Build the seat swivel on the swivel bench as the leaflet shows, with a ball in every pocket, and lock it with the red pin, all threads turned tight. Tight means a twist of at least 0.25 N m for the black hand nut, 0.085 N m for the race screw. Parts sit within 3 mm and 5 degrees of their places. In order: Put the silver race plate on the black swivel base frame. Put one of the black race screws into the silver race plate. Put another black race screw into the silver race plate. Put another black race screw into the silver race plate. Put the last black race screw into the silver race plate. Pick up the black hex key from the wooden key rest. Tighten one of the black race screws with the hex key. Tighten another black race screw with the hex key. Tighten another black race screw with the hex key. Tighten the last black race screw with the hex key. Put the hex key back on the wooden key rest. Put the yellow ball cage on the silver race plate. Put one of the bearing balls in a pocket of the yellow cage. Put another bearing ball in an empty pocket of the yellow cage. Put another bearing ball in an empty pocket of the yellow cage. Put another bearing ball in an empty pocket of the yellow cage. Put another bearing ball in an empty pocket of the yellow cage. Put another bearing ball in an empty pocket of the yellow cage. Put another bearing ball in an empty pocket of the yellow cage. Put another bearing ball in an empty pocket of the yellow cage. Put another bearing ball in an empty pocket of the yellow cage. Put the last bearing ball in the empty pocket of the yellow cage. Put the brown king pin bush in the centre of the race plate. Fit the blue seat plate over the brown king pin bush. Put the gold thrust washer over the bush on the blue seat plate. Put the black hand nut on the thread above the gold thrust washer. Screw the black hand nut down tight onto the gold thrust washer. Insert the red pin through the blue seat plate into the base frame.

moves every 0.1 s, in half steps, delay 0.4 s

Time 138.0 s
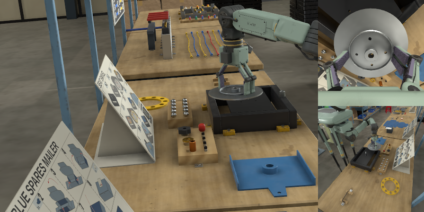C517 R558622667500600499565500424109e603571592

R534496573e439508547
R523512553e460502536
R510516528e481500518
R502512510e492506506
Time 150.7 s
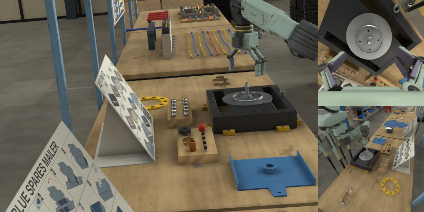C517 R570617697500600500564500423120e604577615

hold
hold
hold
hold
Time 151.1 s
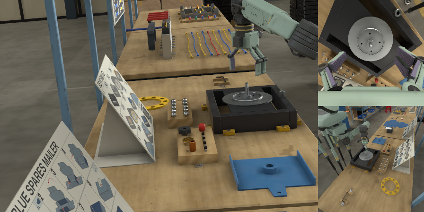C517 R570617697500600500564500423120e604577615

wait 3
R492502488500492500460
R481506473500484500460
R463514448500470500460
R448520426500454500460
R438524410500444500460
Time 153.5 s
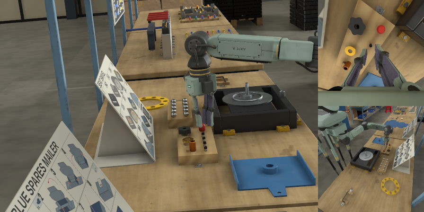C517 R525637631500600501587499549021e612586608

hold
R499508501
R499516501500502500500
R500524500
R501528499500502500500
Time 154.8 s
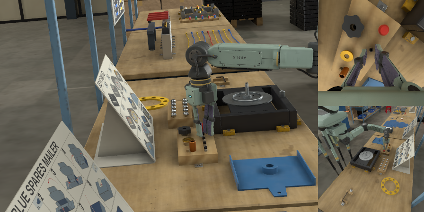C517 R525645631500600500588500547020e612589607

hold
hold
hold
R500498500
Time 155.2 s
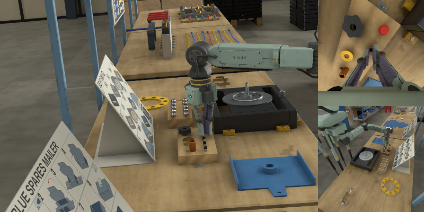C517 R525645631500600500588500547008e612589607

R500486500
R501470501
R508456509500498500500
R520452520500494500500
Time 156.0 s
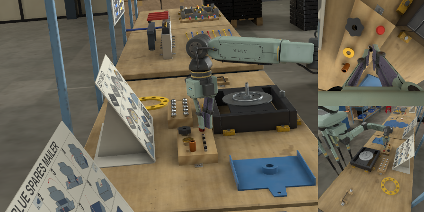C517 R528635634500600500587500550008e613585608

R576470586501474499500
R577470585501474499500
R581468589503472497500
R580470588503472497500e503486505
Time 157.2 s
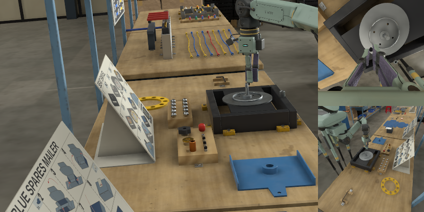C517 R576619687499600499546501589008e621569610

R501520501
hold
hold
hold
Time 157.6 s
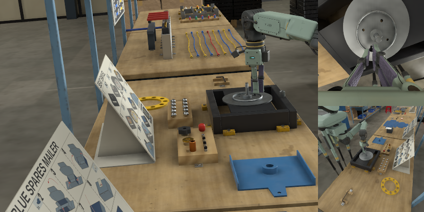C517 R578634690500600500543500590008e617576609

hold
R500502500
R500506500
R500508500
R500506500
R500506500
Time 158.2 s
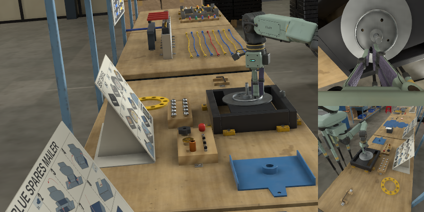C517 R578634690500600500543500590008e617577609

R500506500
R500506500
R500508500
R500500500500500500500
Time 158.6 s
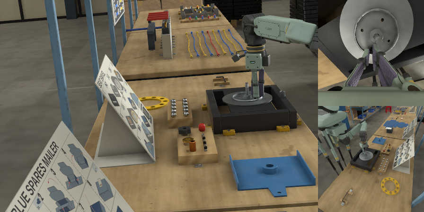C517 R578635690500600500543500590008e617577608

hold
hold
hold
hold
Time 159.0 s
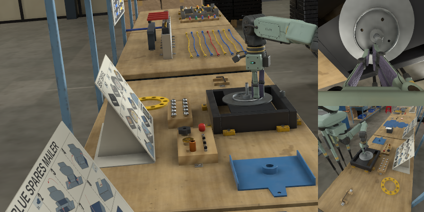C517 R578636690500600500543500590008e617577608

hold
R497500497501542501500
R496500496501584501500
R496500496500596500500
R494500497500600500500
R493500499500598500500e487526499
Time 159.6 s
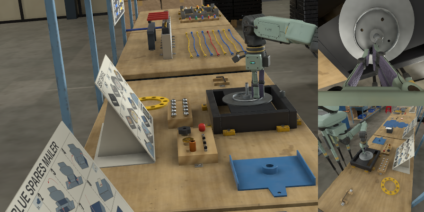C517 R578636690500600500554500584008e617579608

R494500500500594500500e494506500
R497500500499558501500
hold
hold
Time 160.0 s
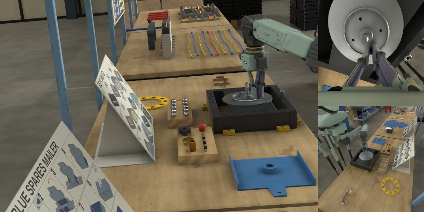C517 R577636689500600500598500517008e613589607

hold
R500500500500500500510
R500500500500500500509
hold
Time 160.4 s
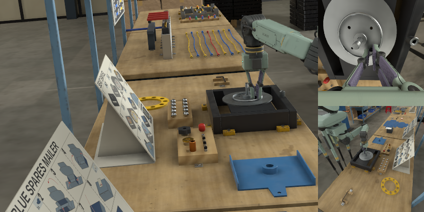C517 R577636689500600500600500501008e613589607

R500502500
R500494500
R500480500
R489466488500498500500
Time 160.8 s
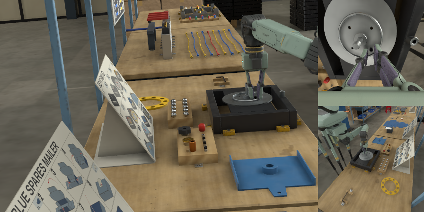C517 R577635689500600500600500500017e613588607

R474458466501492499500e532466494
R454466440501488499503e549460490
R439490418500484500500e543488488
R428508406499480501500
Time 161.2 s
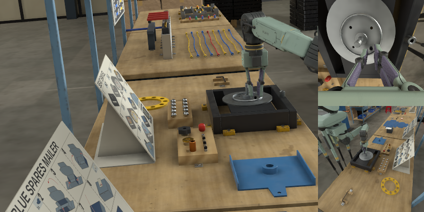C517 R576631688500600500600500501017e613587607

R428514406499480501500
R425514404499480501500e521484497
R427512405499482501500e514476502
R427512405499482501500e499496501
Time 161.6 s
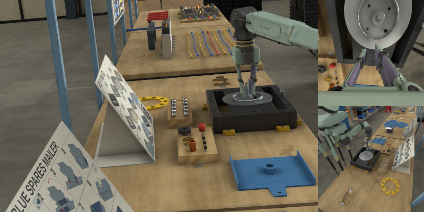C517 R562628669500600500599500515020e622583605

R427514405499480501500
R428514406499480501500
R425512404499480501500
R428512409499482501500
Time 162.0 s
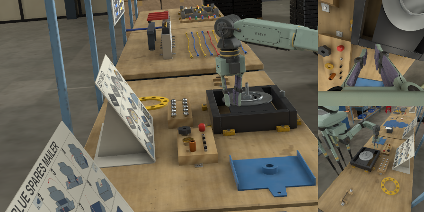C517 R546631649501600501596499529020e624582604

R434514414497482503500
R450518436496486502500
R471524466
R487522488499498501500
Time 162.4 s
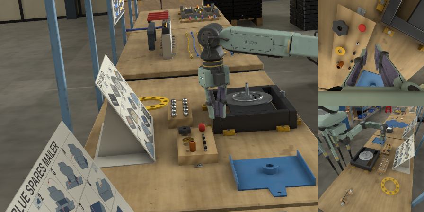C517 R530633628501600501591499542020e618585606

hold
hold
hold
R500500500
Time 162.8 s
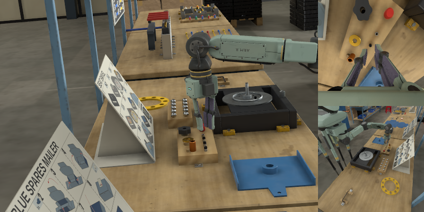C517 R525637621501600500588499547020e613587607

hold
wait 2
R500508500
R500518500
R500526500
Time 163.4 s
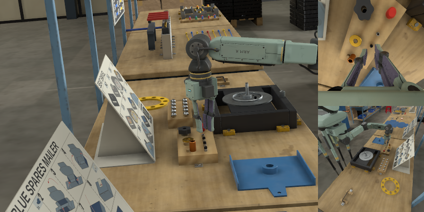C517 R525637621500600500588500547020e613587607

R501528501
R501524501
R500518500
R500512500
R500504500500500500480
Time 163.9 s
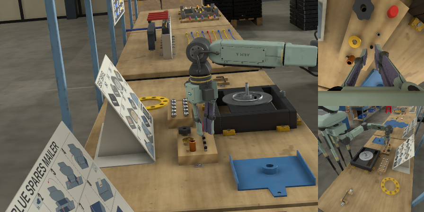C517 R525642621500600500588500547020e614589607

hold
hold
hold
hold
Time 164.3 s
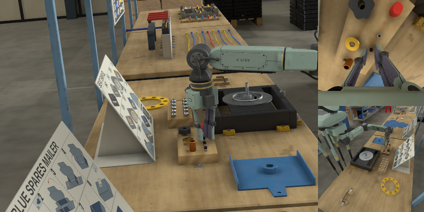C517 R525645621500600500588500547020e614591606

hold
hold
hold
R500498500
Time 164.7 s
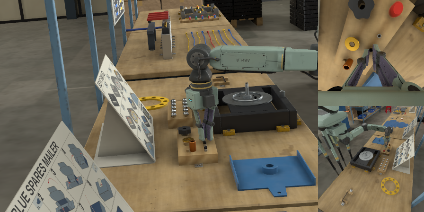C517 R525645621500600500588500547008e614591606

R500486500
R501472501
R505458510500502500500
R513452522500508500500
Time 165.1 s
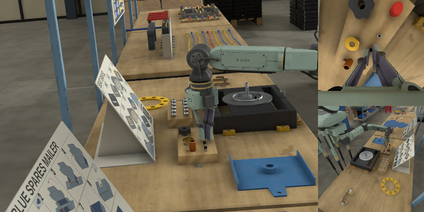C517 R525645621500600500588500547008e614591606

R530456551500520500500
R544466577500532500500
R551470593500538500500
R555470603501540499500
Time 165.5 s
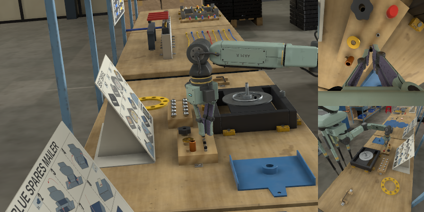C517 R526637624500600500590500544008e614586607

R558468603503540497500
R557468602501540499500
R557470602501540499500
R558470606501542499500
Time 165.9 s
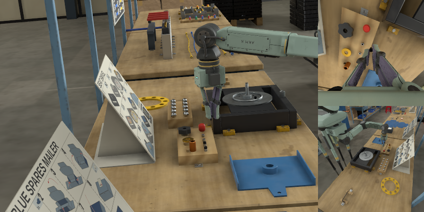C517 R535630640499600499597501523008e619582606

R557468604501542499500
R557470602500540497500
R557484602501540496500
R551506593503538497500
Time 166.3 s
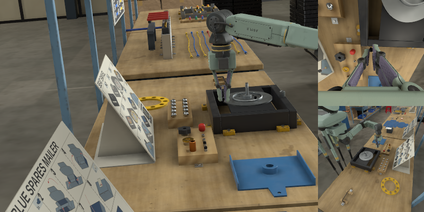C517 R548624662499600499600501493008e618579608

R533544562503524500500
R513576525501510499500
R502570507
R500544503
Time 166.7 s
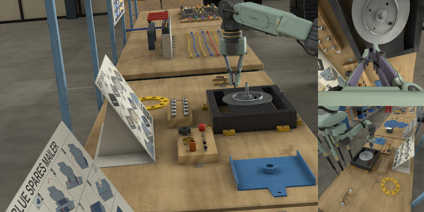C517 R560619684500600499593500464008e610576612

R501520501501500501500
hold
hold
hold
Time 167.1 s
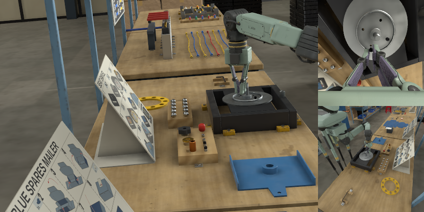C517 R563632689501600500590499457008e607582612

hold
R499502499
R499506499
R499506499
R500506500
R500506500
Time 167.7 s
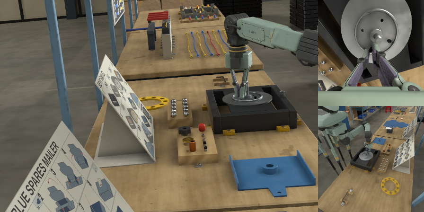C517 R563634689500600500590500457008e608582611

R499508501
R500508500
R500500500
hold
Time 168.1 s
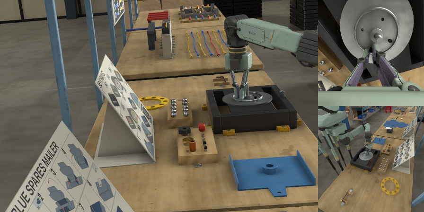C517 R563635689500600500590500457008e608583611

hold
hold
hold
hold
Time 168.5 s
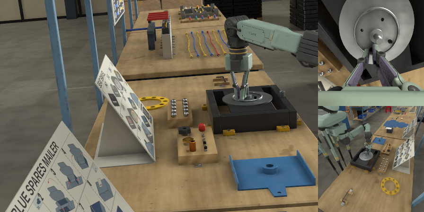C517 R563636689500600500590500457008e608583611

R496500502500542500500
R495500503500582500500
R496500504500598500500
R497500506499598501500e489512503
R497500506499598501500e495496503
R499500504500592500500
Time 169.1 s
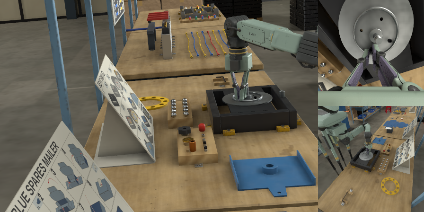C517 R562635689500600500573500432008e606587611

R500502503501558499500
R499502501500522500500
hold
R500500500
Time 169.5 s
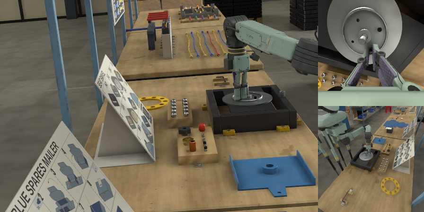C517 R562635690500600500518500402008e604589612

R500500500500498500510
R500500500500500500509
R500500500500500500500
hold
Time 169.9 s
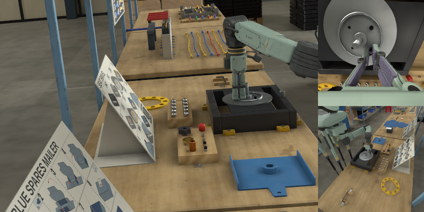C517 R562636691500600500500500400008e603590612

R501500499
R501488499e504486501
R498472496500498500500e513462501
R486458474500490500500e531444495
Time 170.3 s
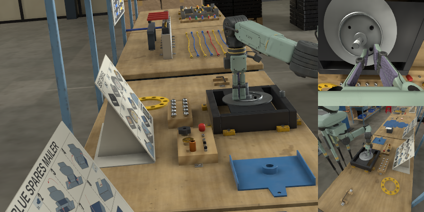C517 R562635691500600500500500400017e603590612

R474458448500480500503e542456489
R462478420500470500500
R450500399500462500500
R446512393500460500500
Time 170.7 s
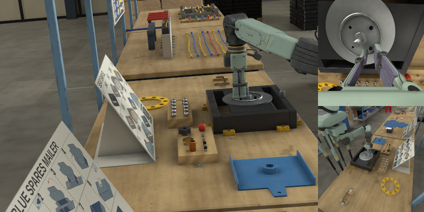C517 R562631690500600500502500400017e606583612

R447514391500460500500
R447514391500460500500
R449512392499458501500
R449512392497458500500
